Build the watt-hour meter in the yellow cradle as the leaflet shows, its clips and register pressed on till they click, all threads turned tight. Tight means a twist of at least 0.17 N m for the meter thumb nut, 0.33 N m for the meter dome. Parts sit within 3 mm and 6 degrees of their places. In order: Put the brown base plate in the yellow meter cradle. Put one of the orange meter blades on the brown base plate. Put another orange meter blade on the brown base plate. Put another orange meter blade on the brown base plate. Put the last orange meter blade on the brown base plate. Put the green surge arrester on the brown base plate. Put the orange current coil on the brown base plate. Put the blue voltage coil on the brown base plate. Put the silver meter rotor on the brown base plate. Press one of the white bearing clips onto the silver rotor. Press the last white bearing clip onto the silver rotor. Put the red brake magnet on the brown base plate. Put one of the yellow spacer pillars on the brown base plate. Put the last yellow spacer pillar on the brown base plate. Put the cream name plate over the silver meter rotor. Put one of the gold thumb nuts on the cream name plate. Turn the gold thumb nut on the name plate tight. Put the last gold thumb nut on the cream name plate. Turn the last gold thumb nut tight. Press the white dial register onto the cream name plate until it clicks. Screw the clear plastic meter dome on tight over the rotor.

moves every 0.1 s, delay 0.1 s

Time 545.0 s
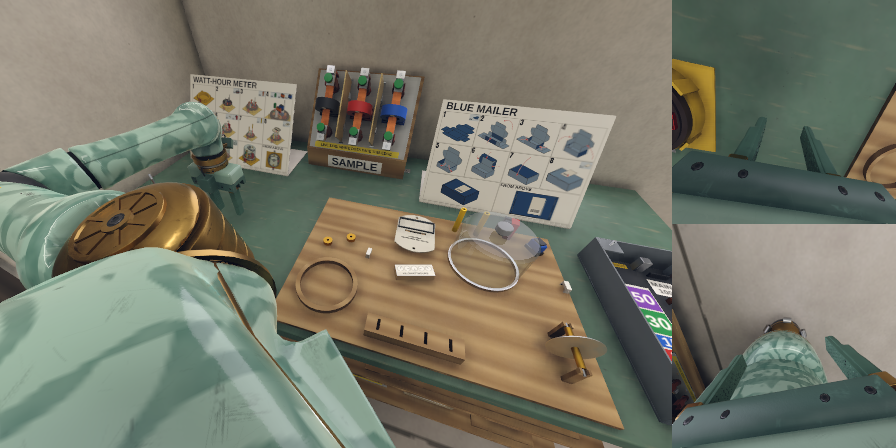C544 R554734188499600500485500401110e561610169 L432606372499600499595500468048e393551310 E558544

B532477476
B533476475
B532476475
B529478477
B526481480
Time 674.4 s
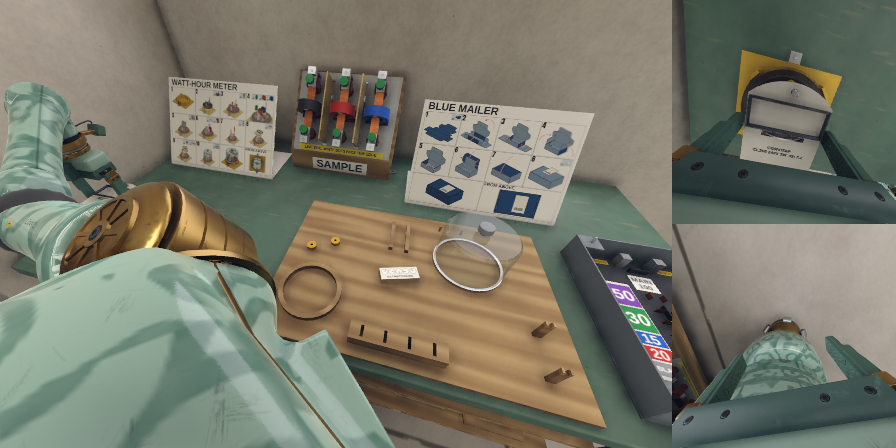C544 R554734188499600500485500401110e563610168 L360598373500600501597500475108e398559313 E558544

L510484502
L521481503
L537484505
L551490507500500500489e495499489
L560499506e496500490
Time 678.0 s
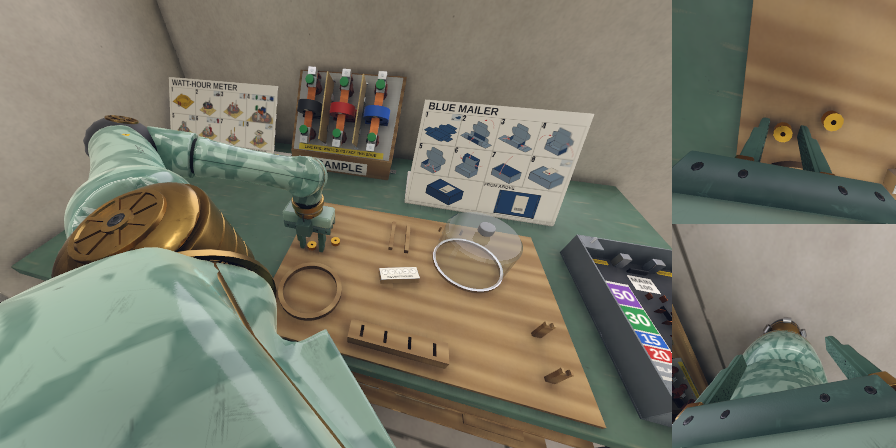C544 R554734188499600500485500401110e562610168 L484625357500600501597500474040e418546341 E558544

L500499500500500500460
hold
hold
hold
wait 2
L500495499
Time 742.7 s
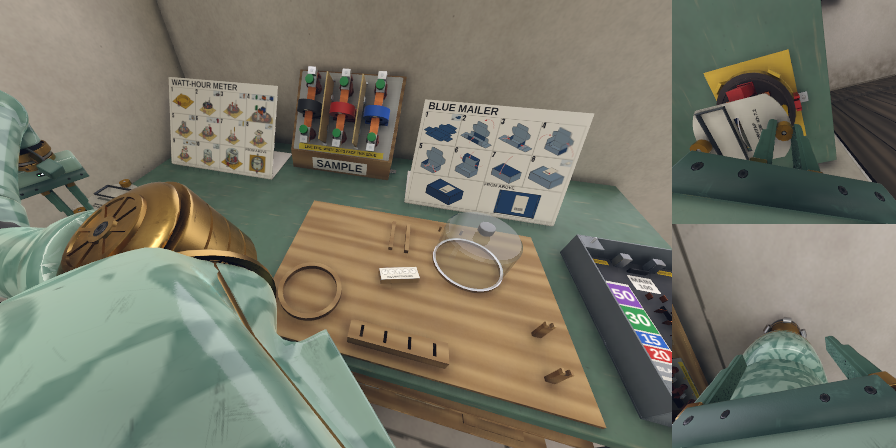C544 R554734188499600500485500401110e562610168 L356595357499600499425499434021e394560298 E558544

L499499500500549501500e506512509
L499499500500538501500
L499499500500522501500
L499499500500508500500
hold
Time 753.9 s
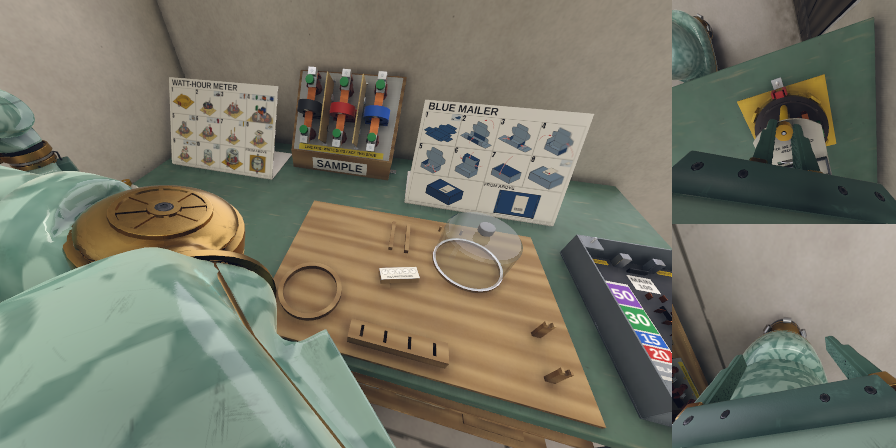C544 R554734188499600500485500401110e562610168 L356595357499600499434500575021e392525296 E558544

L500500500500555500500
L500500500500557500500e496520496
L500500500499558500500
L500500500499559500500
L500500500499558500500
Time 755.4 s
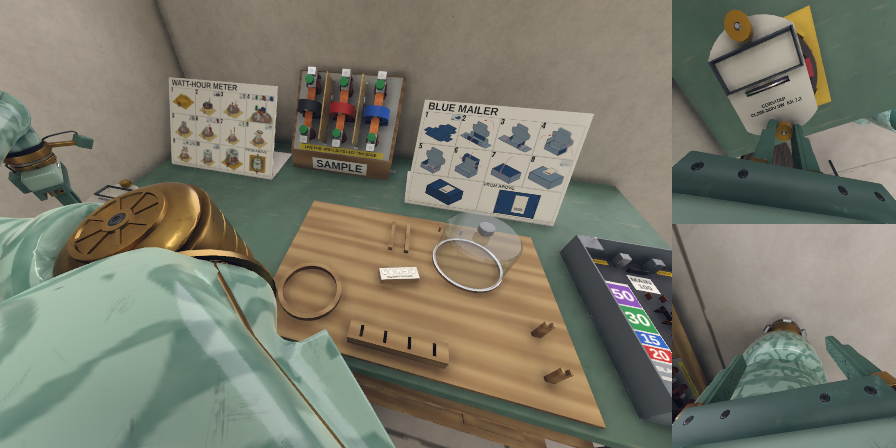C544 R554734188499600500485500401110e562610168 L356595357499600500558500418021e391551294 E558544

L499500500499523500500
hold
hold
L499500500500508501500
L499500500500513501500
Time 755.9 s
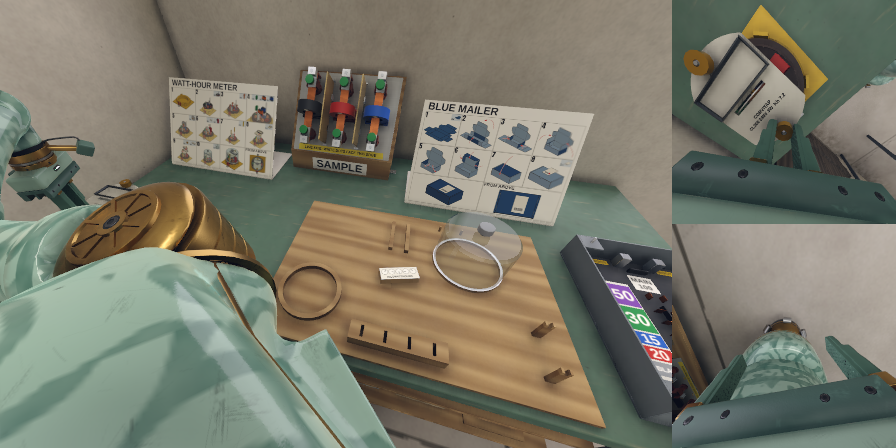C544 R554734188499600500485500401110e562610168 L356595357499600499525499403021e391553296 E558544

L499500500500510500500
hold
hold
L499500500500501500510
L499500500500501500509
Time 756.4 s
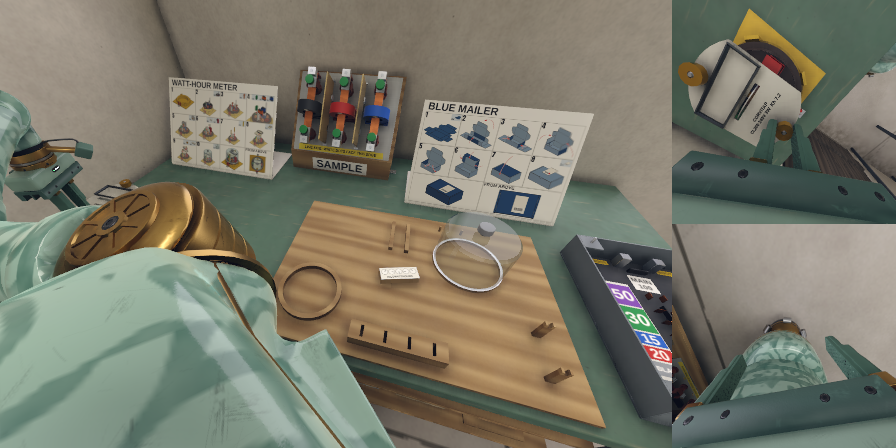C544 R554734188499600500485500401110e562610168 L356595357499600499513499401021e392554296 E558544

hold
hold
hold
hold
L500495500
L502490501
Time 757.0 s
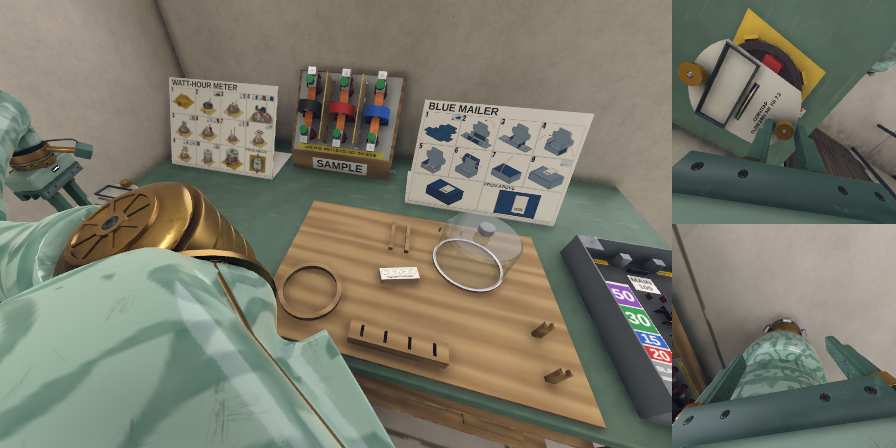C544 R554734188499600500485500401110e562610168 L356595357499600499512499401030e392554296 E558544

L509486504500502500500
L518485508500505500500
L533490516500508500500e500497503
L547497522500511500507e501501507
L554503524500513500500e502502508
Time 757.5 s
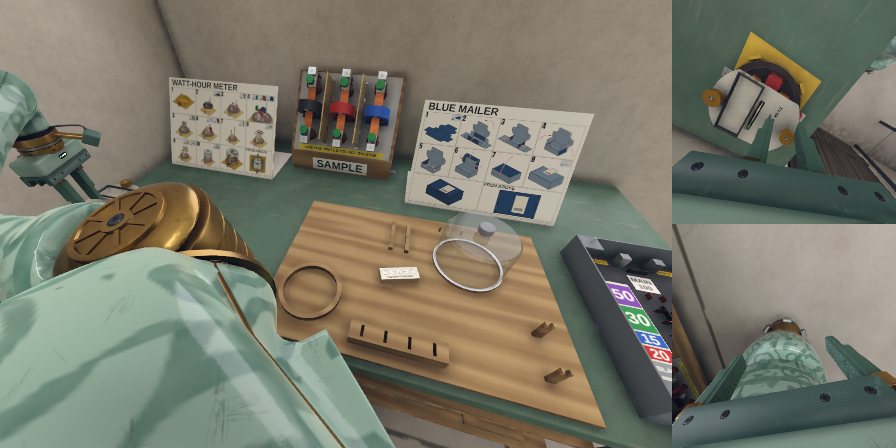C544 R554734189499600500485500401110e562610169 L364589361499600499505499400030e391551296 E558544

L558505523500514499508e503503511
L559506520500515499500e504503514
L561506519500515499507e505503517
L562506516500515499500e506502520
L562506513500516499507e507502520
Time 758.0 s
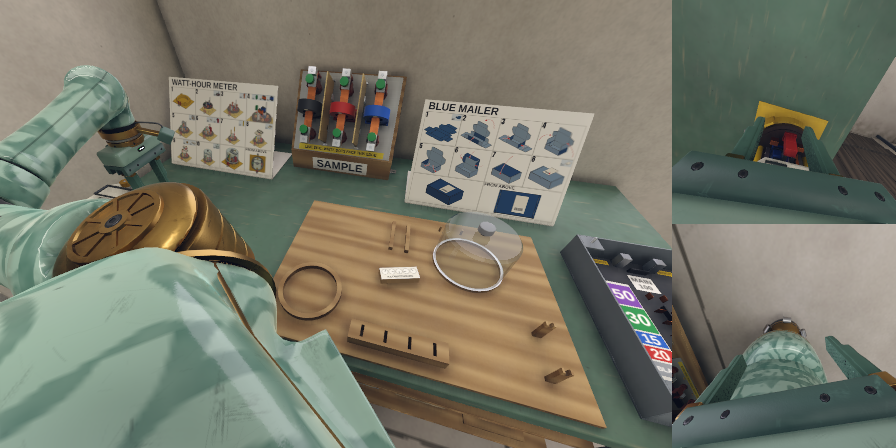C544 R554734188499600500485500401110e563610168 L396591373498600499478499402052e393552302 E558544

L563507511500516499500e508502522
L562507508500516499508e511502524
L563507505500516499500e512501525
L563507501500516499507e513499526
L564507498500517499500e515499527
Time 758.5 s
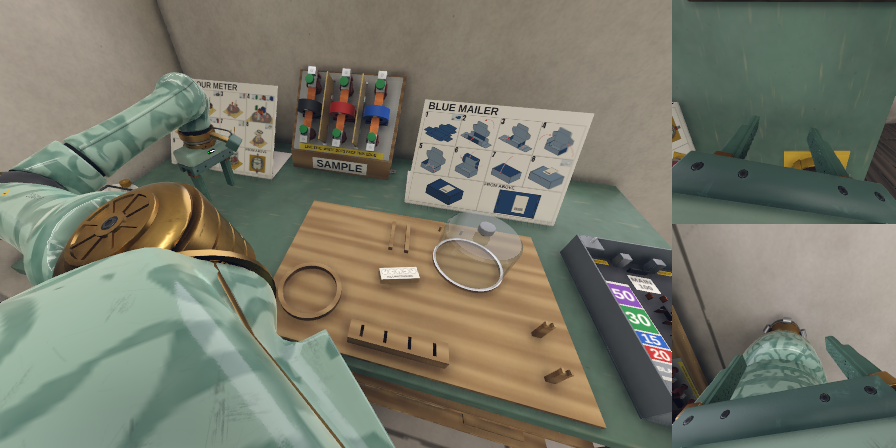C544 R554734188499600500485500401110e562610168 L430596378498600499450499413067e398552315 E558544

L563506495500517499507e517498528
L563506492500516499500e519496529
L562507488500516499508e521494529
L561507485500517499500e523493529
L560506482500517499507e527490530
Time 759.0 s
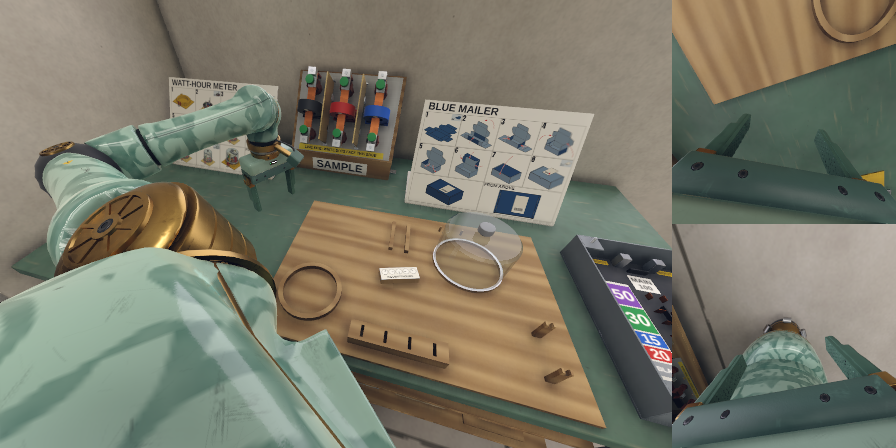C544 R554734188499600500485500401110e562610168 L465600374499600499426499433089e408550331 E558544

L559506479500516499500e532486531
L559506476500515499507e536485530
L557506473500515499500
L556506470500516499500
L555507467500515499500
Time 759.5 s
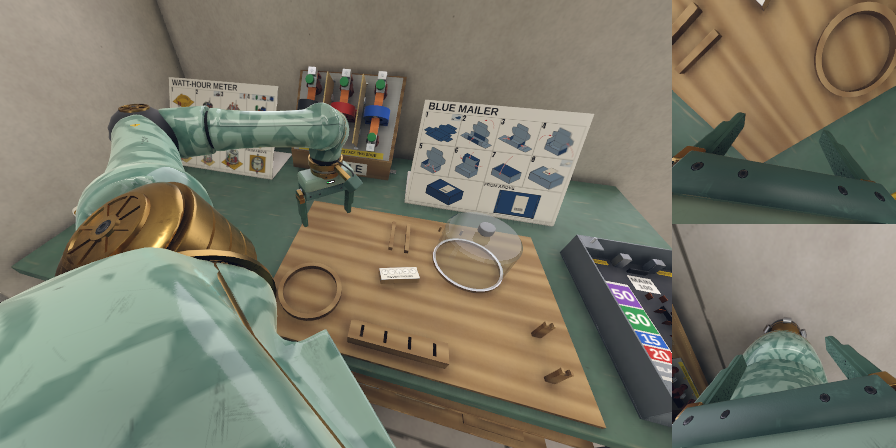C544 R554734188499600500485500401110e562610168 L497604361499600500409499459103e427543347 E558544

L554507466500515499500
L552508465500515499500
L549511464500514499500e558489512
L543514466500512499500e556493506
L534516472500509499500e546500502
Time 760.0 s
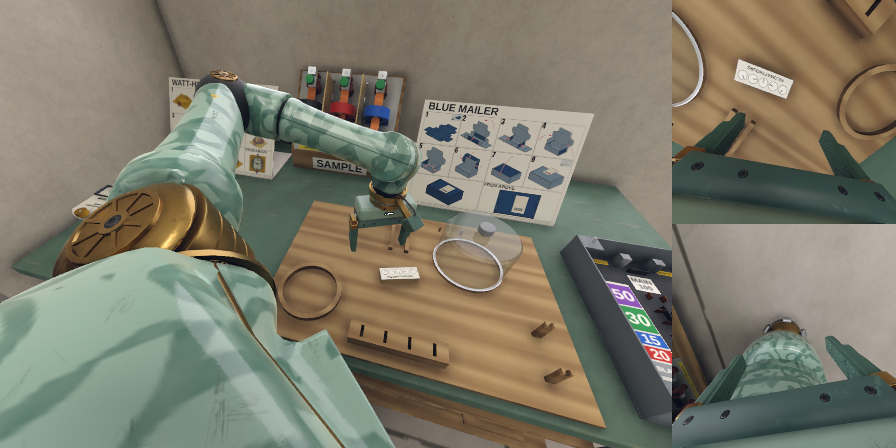C544 R554734188499600500485500401110e563610168 L523608344499600500401499484103e458535358 E558544

L521514483500506498500e528503500
L510510492
L504505497499501499500
hold
hold
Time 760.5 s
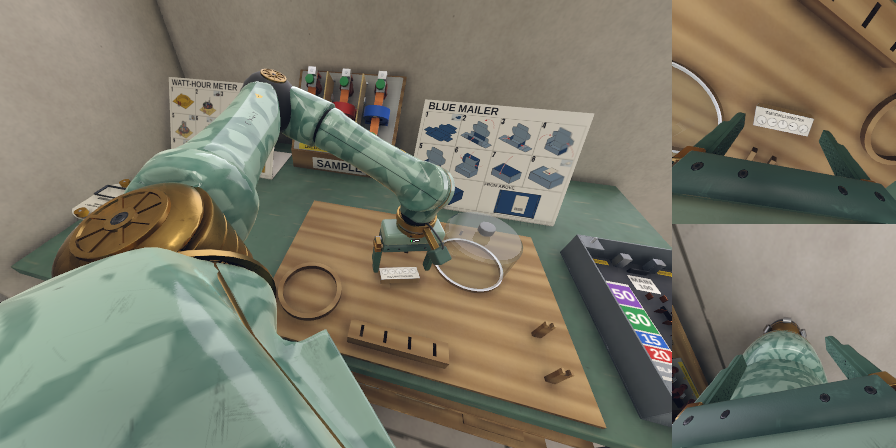C544 R554734188499600500485500401110e562610168 L536615334499600500400499496103e473535358 E558544

hold
hold
L500499500500493500500
L500499500500485500500
L500499500500474500500
L500498500500464500500
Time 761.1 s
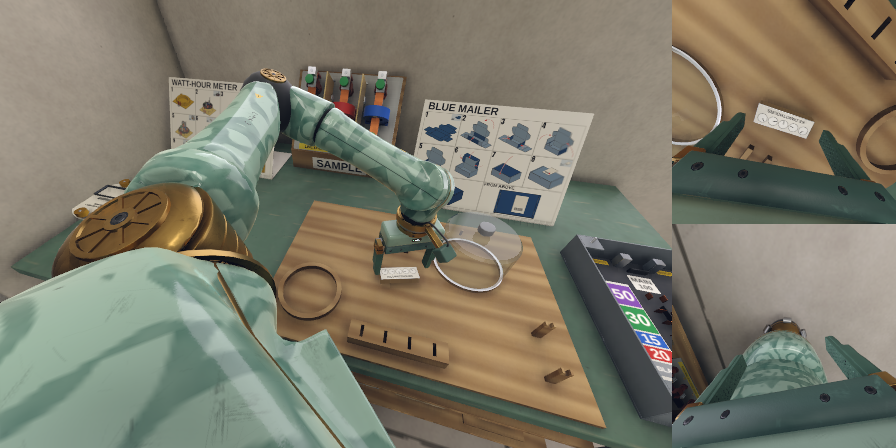C544 R554734188499600500485500401110e562610168 L536615334500600499401500485103e472535358 E558544

L500497500500459500500
L500498500500456500500
L500498500500455500500e503492499
L500498500500455500500
L500498499499455500500
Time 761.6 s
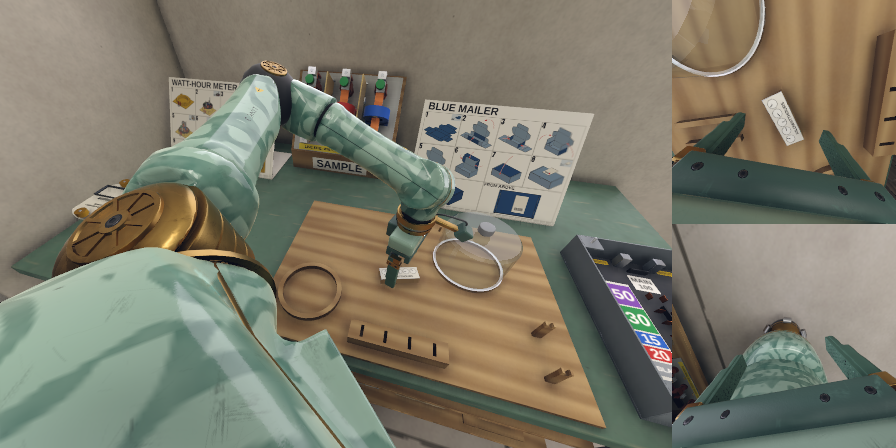C544 R554734188499600500485500401110e562610168 L536615334500600500441500419103e473532358 E558544

L499498500499456501500
L499498500500456501500e500499500
L500498500500455500500
L500498500500455500500
L500497500500455500500
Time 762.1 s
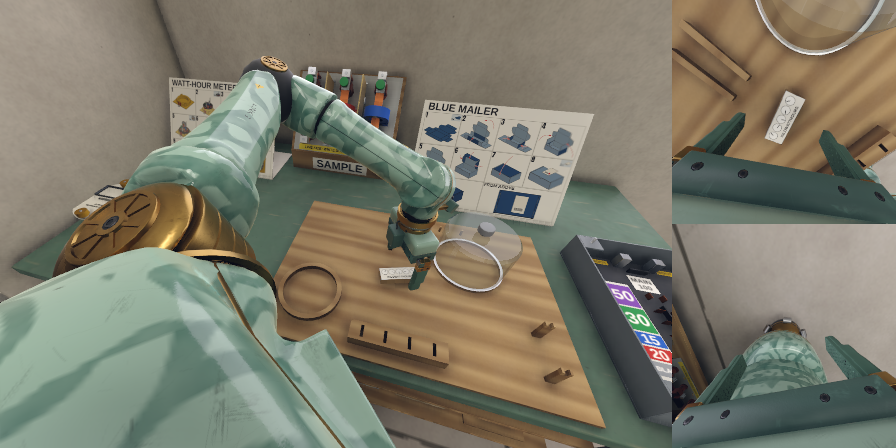C544 R554734188499600500485500401110e562610169 L536614334500600499531500405103e473531358 E558544

L500498499499455500500e499502500
L500498499499455500500
L499498500500456501500
L500498500500457501500
L500501500500461500500e500503500
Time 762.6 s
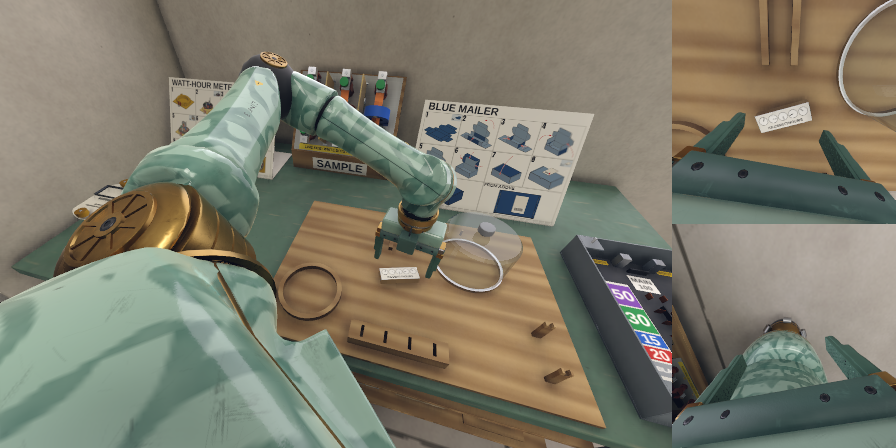C544 R554734188499600500485500401110e562610168 L536613334499600499589500454103e474530358 E558544

L499505500500468500500e499509501
L499507500500480500500e499508501
L500506500500491500500
L500503500
L500501500500499500500
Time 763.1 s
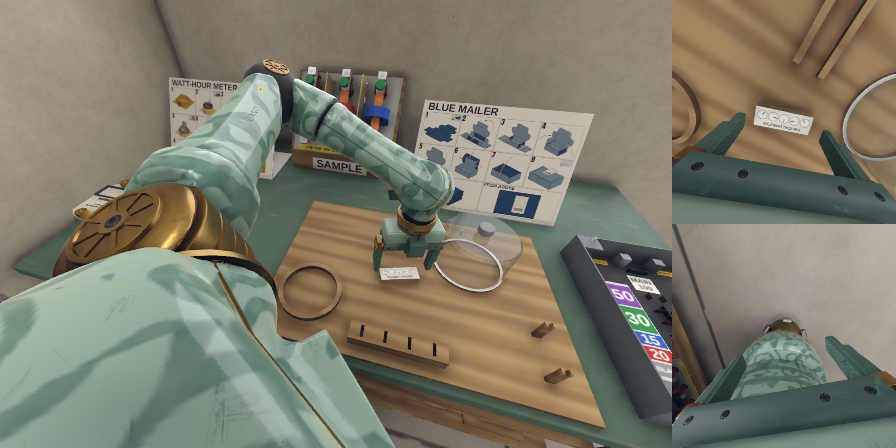C544 R554735188499600500485500401110e562610169 L536616334499600499600501503103e474532358 E558544

L500500500
hold
hold
L500503499
L500507500
L500513500501500500500
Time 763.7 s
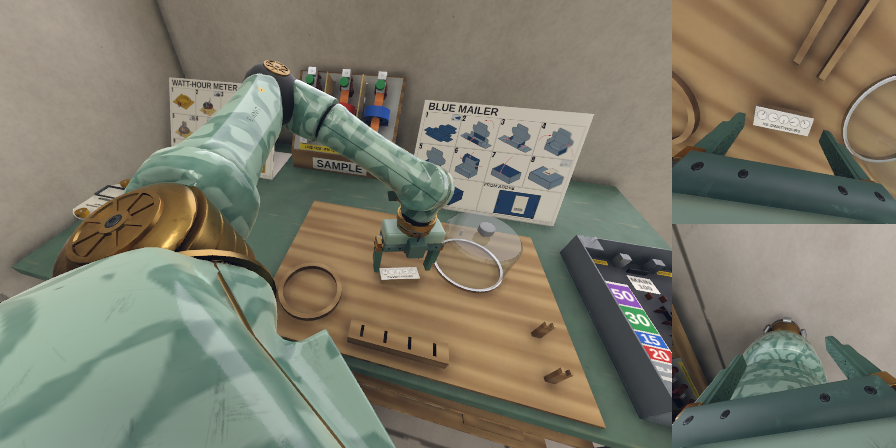C544 R554734188499600500485500401110e562610169 L536616334499600499600501504103e474532358 E558544

L499516500
L500513501501500500500
L500509501
hold
L499501499
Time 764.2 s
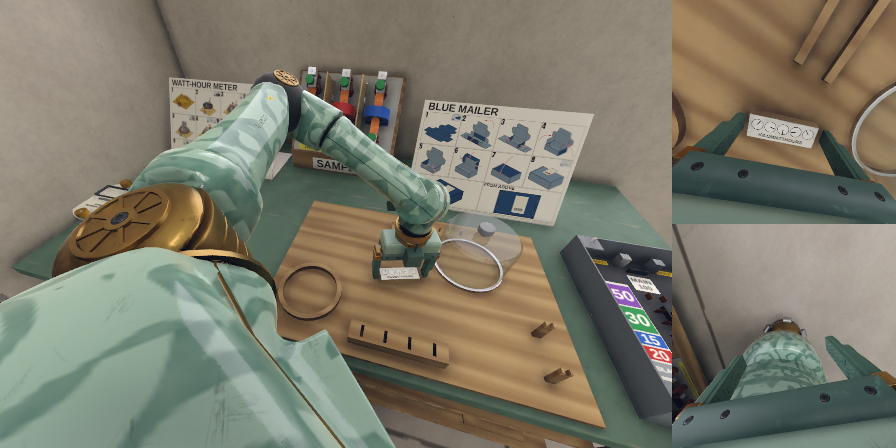C544 R554734188499600500485500401110e562610169 L536623334499600500600501504103e476536358 E558544

hold
L500500500500500500460
L500500500500500500460
L500499500500500500460
L499499500500500500490
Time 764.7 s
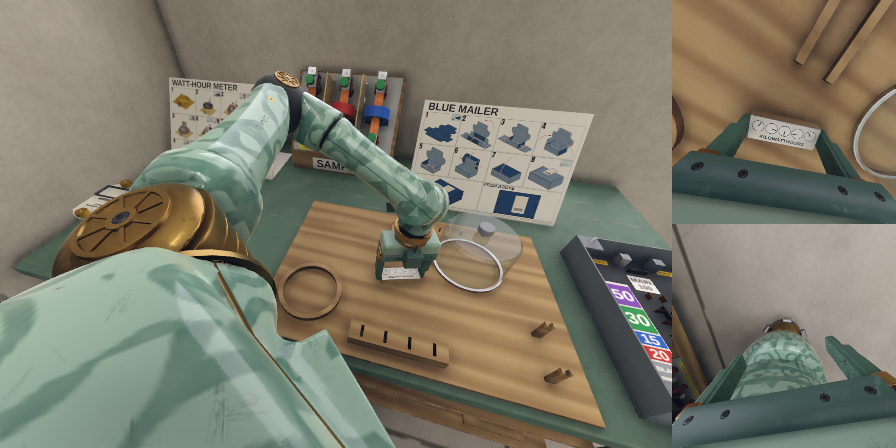C544 R554734188499600500485500401110e562610169 L536624334499600500600501504087e476536358 E558544

L499499500500500500490
L500500499500500500490
hold
hold
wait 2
L500494500
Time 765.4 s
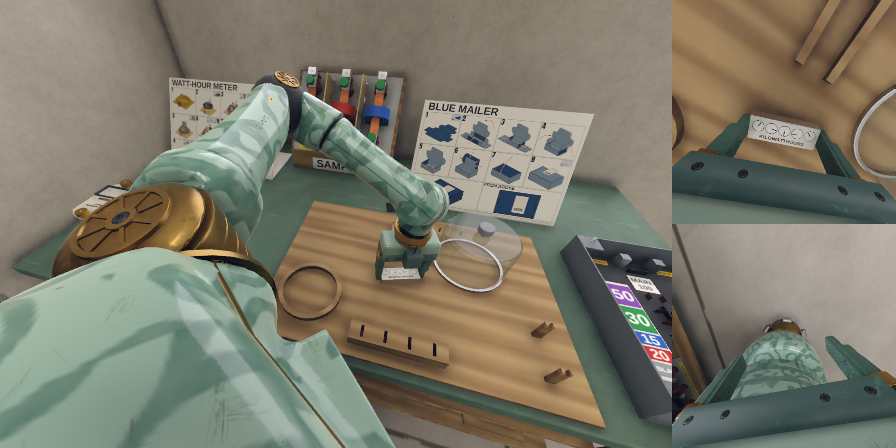C544 R554734188499600500485500401110e562610169 L536624334499600500600501504087e476536358 E558544

L499488500
L493480502
L486473505
L472469510500502500500
L459470515
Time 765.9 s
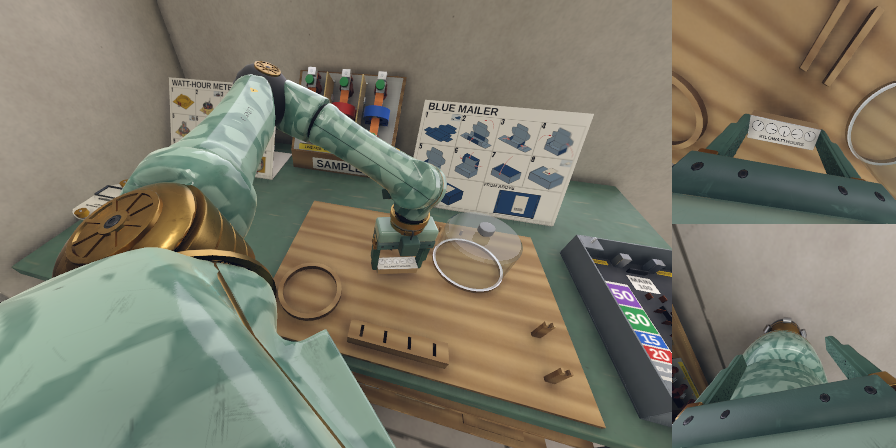C544 R554735188499600500485500401110e562610169 L531614336500600500600500503087e470533358 E558544

L450476518500502501500
L444483519500503501500
L440488520500504501500
L439491520500503501500
L439492520500503501500
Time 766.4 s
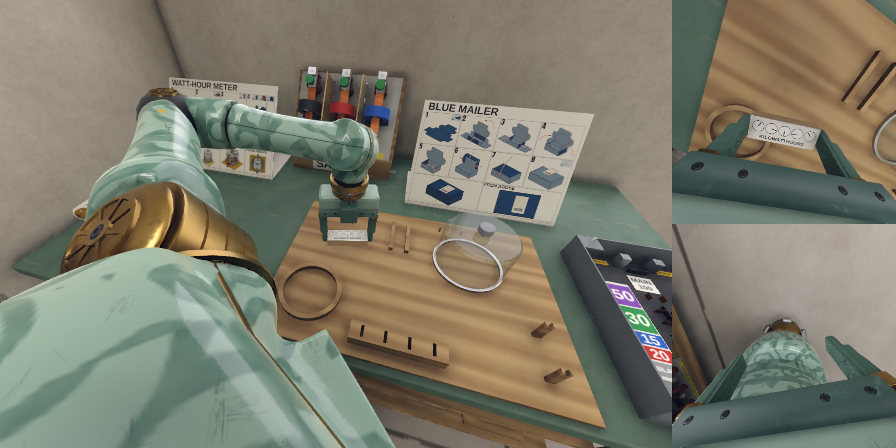C544 R554734188499600500485500401110e562610168 L502603346500600500600500497087e434540351 E558544

L439493519500503502500
L438493518500503502500
L438492518501503501500e464520455
L437492518501503501500e470517456
L437492517500503501500e478512461
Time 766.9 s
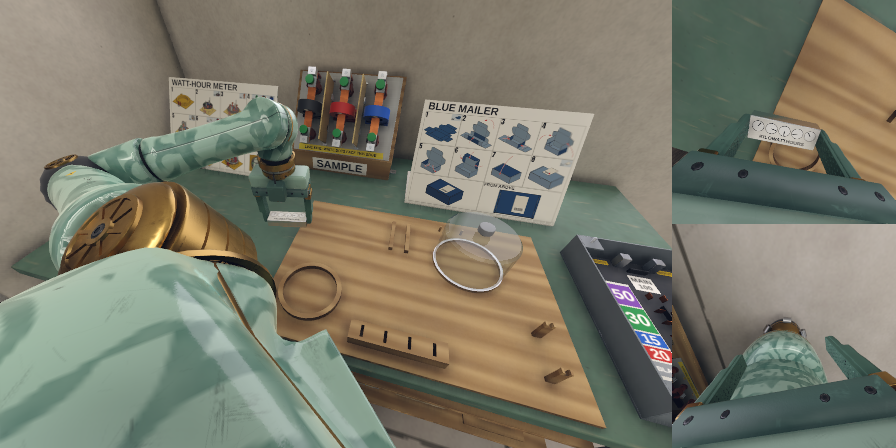C544 R554734188499600500485500401110e562610168 L469598357501600500600500492087e406555327 E558544

L437492516500503502500e483511465
L436492515500503501500e486504469
L437492514500503501500e487496473
L437492514500503501500e489490479
L436492514500503501500e492493483
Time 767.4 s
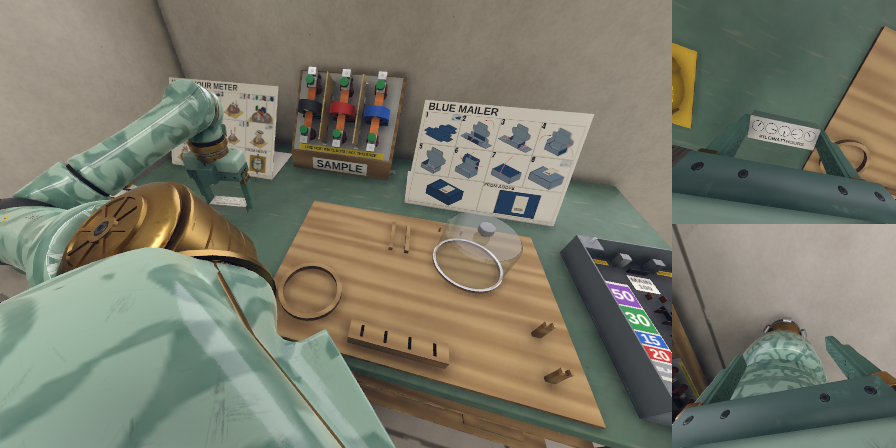C544 R554734189499600500485500401110e562610169 L435594365500600500599500486087e397559308 E558544

L436492513500503501500e495495489
L436492512500503502500e496494493
L435491511501503502500
L435491510501503501500e499493502
L435491510500503501500e502494509
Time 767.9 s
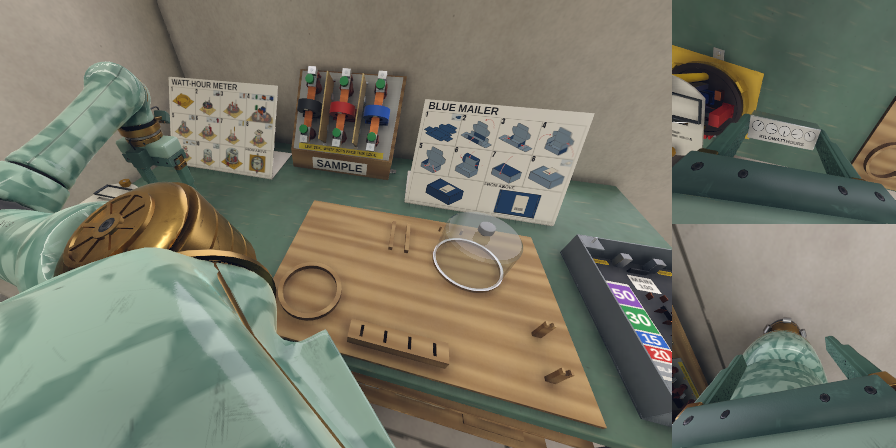C544 R554734188499600500485500401110e563610168 L400589372500600499598500480087e394556303 E558544

L435492510500503501500e504493516
L437494509501503502500e506492521
L445499507501503502500
L455504505
L472507503500501502500
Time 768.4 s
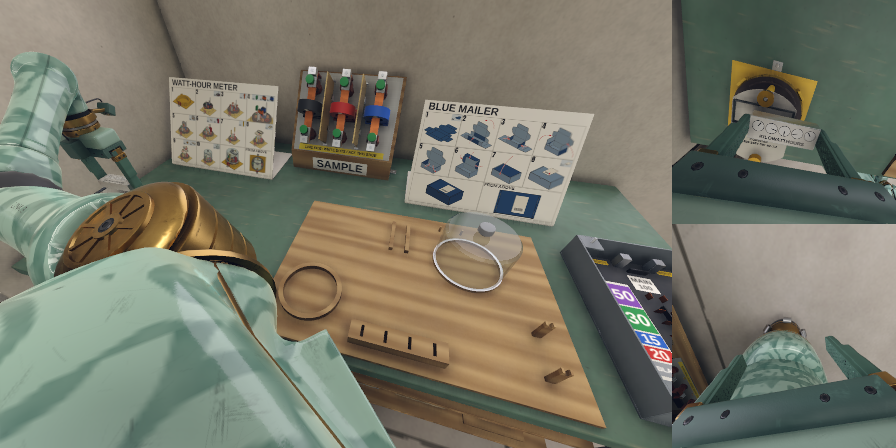C544 R554734188499600500485500401110e562610168 L368588377501600499597499474087e397552313 E558544

L486507501
L494503500500501501500
hold
hold
hold
hold
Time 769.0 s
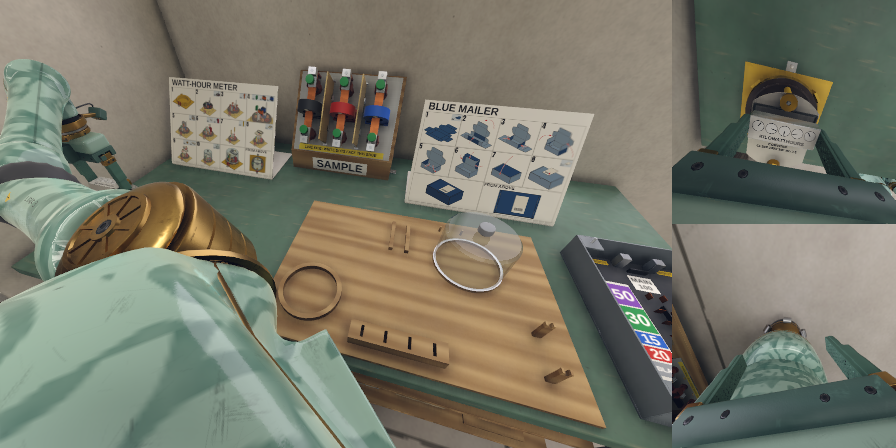C544 R554734188499600500485500401110e562610168 L362590377499600499596501473087e399551318 E558544

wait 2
L500501500
L500503501501499500500
L500506501502499500500
L500507500502499500500
L500506499
L500504500501500499500
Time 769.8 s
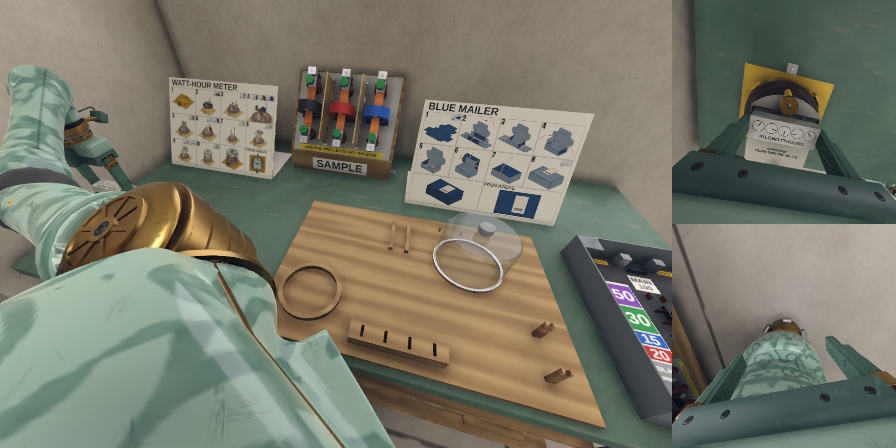C544 R554734188499600500485500401110e562610168 L362592378499600501597501474087e399553317 E558544

L500502500501500499500
hold
hold
L500502500
L500504500
L500508500
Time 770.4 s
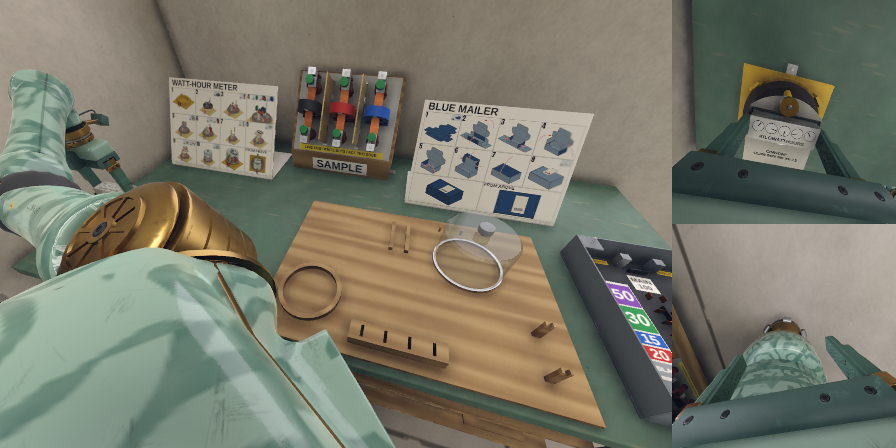C544 R554734189499600500485500401110e562610169 L362594378500600502597501474087e399554317 E558544

L499511500
L499514500
L499515500
hold
hold
hold
